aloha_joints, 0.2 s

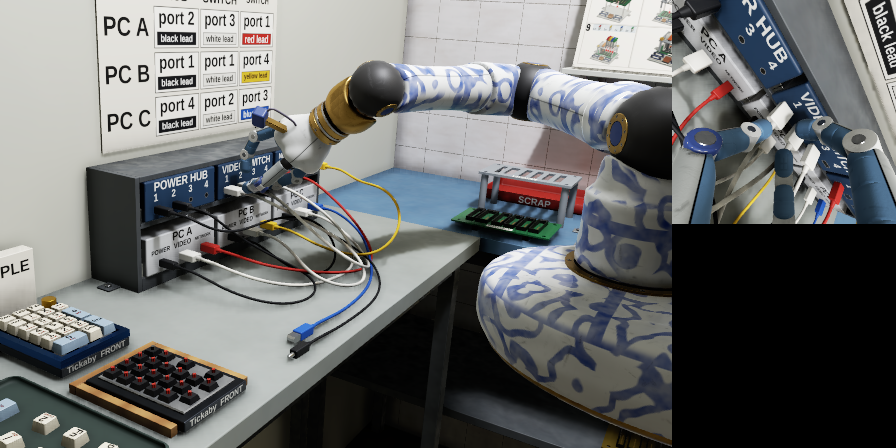R joints 53 88 93 129 -137 77 141, 604 67 139, 78 4 -62, 33 -87 36, 25, tips 0 -21 146, 18 10 145, -18 10 146. Torso joints 515. Base. Camera -35 862 383, 50 -82 -29, -84 -54 6
[0.928, 1.540, 1.621, 2.244, -2.388, 1.342, 2.453, 0.18, 0.000, -0.021, 0.146, 0.018, 0.010, 0.145, -0.018, 0.010, 0.146, 0.515, 0.000, 0.000, 0.000]

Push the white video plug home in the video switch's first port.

[0.900, 1.526, 1.608, 2.217, -2.364, 1.334, 2.412, 0.17, 0.000, -0.021, 0.146, 0.018, 0.010, 0.145, -0.018, 0.010, 0.145, 0.516, 0.000, 0.000, 0.000]
